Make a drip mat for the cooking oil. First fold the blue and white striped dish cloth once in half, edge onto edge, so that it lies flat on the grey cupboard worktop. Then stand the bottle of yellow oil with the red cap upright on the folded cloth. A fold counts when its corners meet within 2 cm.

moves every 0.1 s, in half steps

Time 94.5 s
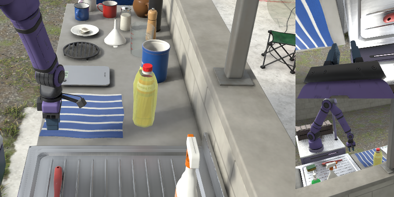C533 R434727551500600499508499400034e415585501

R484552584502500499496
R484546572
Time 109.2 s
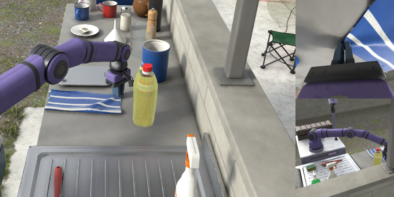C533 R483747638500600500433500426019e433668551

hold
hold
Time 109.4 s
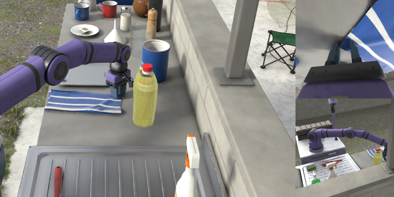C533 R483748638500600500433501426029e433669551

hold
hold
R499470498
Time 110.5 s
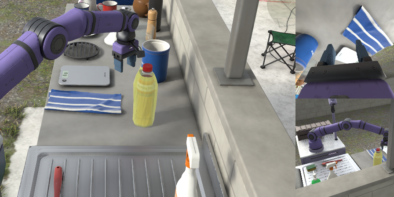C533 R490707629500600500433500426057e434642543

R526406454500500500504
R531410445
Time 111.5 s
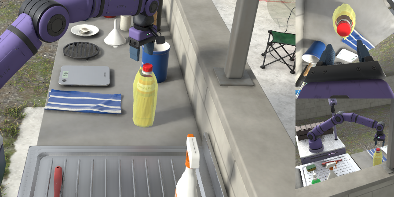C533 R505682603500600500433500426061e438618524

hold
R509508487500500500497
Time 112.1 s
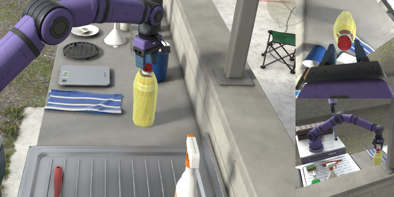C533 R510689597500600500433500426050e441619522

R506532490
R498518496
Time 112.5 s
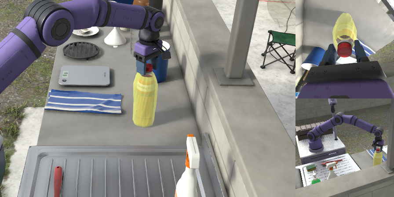C533 R511693597500600500433500426050e442620522

R497498499500500500460
R499498498500500500460
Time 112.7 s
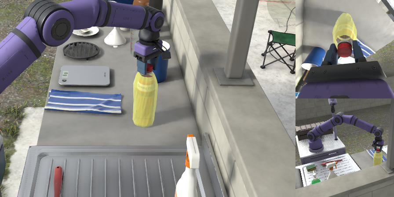C533 R511693597500600500433500426034e442620522

R499498498500500500460
R497498499500500500490
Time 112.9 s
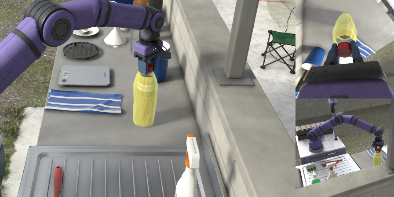C533 R511693597500600500433500426033e442620522

R497498499499500498490
R497498499499500498490
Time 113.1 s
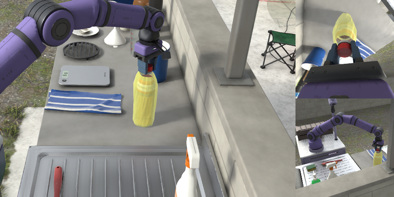C533 R511693597500600500433500426033e442620522

hold
hold
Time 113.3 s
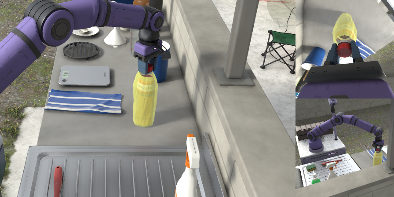C533 R511693597500600500433500426033e442620522

R499498498
hold
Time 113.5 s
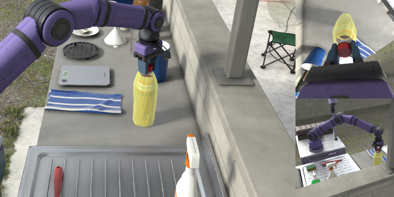C533 R511693597500600500433500426033e442620522

hold
R497474499
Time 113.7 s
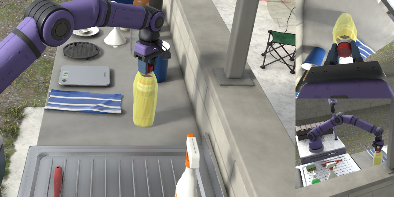C533 R511693597500600500433500426033e442620522

R492452502
R470442511
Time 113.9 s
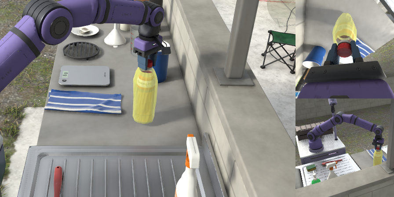C533 R510688597500600499433500426033e441619522

R445450520
R424470531
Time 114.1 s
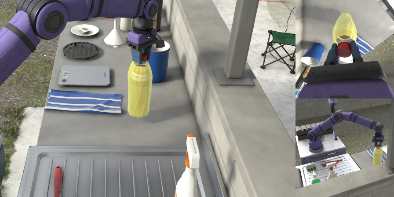C533 R503683600501600500433500426033e437615522

R412488535
R407500537
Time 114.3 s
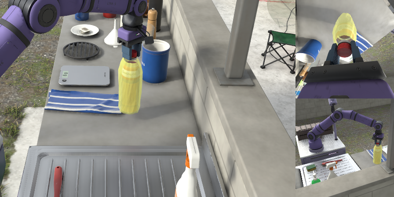C533 R493683604501600499433500426033e432612523

R405498538
R407498537
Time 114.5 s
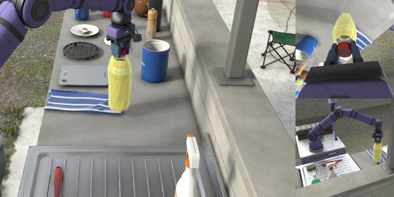C533 R483684608501600499433500426033e427609525

R409498536
R407500537
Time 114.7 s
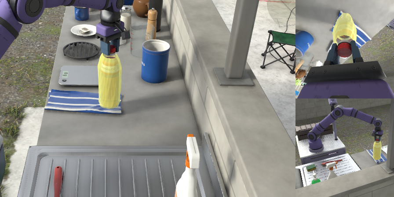C533 R473685612500600499433500426033e422607526

R408498539
R409496536501500502500
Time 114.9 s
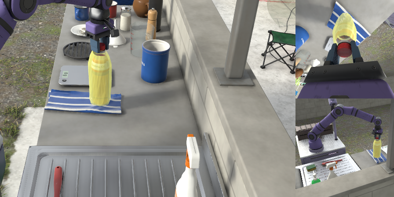C533 R464685617500600499433500426033e418606528

R410498535
R427498527
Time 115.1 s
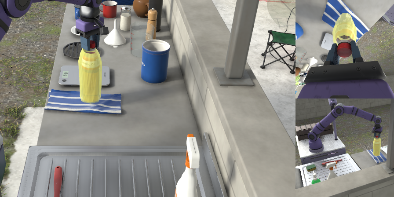C533 R454685621500600500433500426033e413605530

R445498520
R471496510
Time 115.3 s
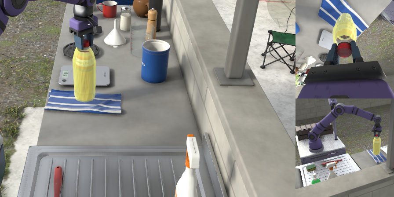C533 R449686623500600500433500426033e411605531

hold
hold
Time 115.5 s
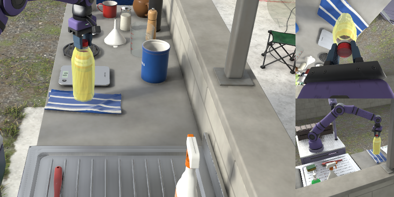C533 R449686623500600500433500426033e410605531

hold
R496512497
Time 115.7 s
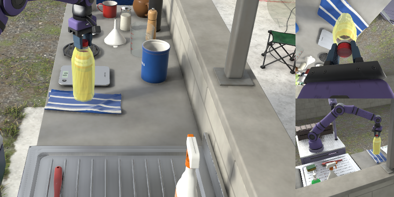C533 R449686623500600500433500426033e410605531

R496530497
R499532498
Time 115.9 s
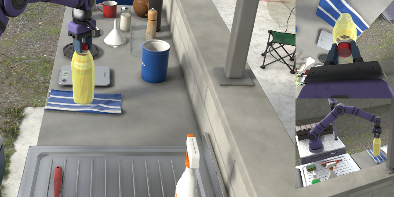C533 R449690623500600500433500426033e410606532

R499522498500500500529
R498510496
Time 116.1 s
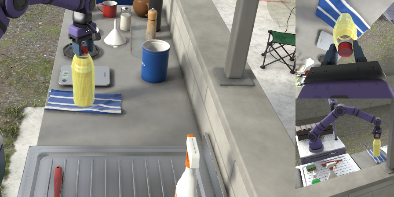C533 R449693623500600500433500426055e411607533

hold
hold
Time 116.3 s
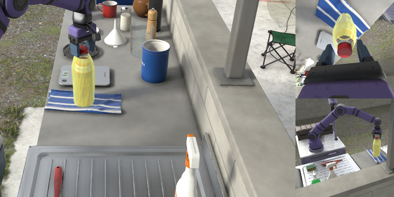C533 R449693623500600500433499426062e411607533

hold
hold
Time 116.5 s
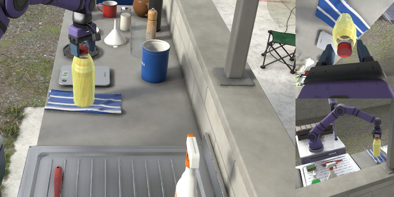C533 R449693623500600500433499426062e411607533

R497478499
R497454499
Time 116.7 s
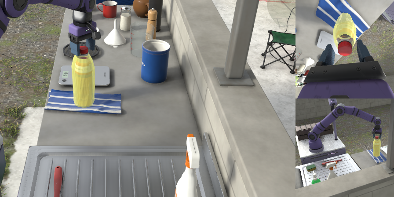C533 R449690623500600500433499426062e411607533

R496432496
R495420489
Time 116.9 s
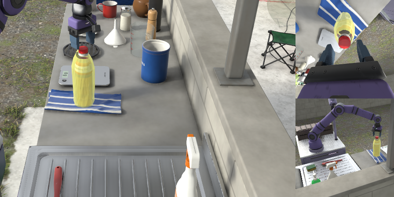C533 R449682622500600500433500426062e410605531

R489418478
R484424468
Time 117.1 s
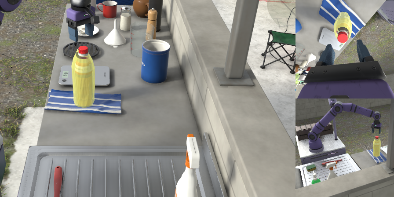C533 R448674620500600500433500426062e408601528

R485440470e491464464
R488458477
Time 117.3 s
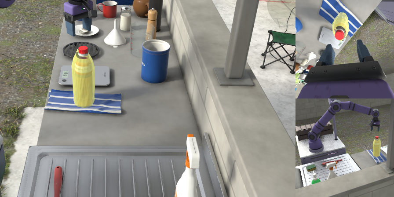C533 R447668617500600500433500426062e407597524

R493478486
hold
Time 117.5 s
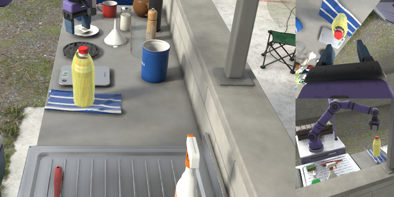C533 R446666616500600500433500426062e407595522

R497498499
hold
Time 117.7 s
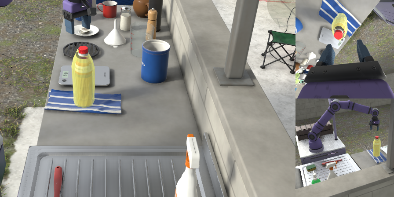C533 R446666616500600500433499426062e407595522

hold
hold
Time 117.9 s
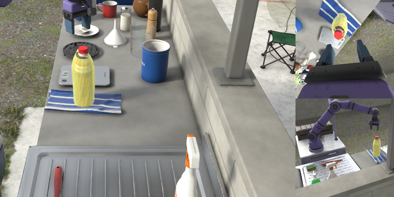C533 R446666616500600500433499426062e407595522

hold
hold
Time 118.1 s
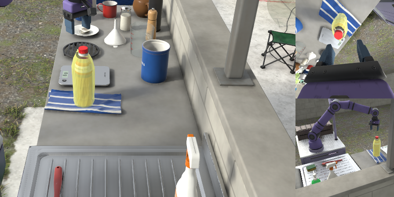C533 R446666616500600500433499426062e407595522

hold
hold
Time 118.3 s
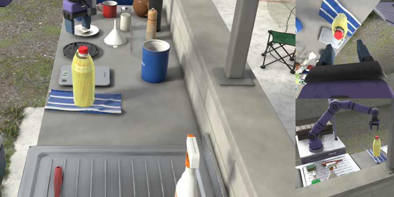C533 R446666616500600500433499426062e407595522

done
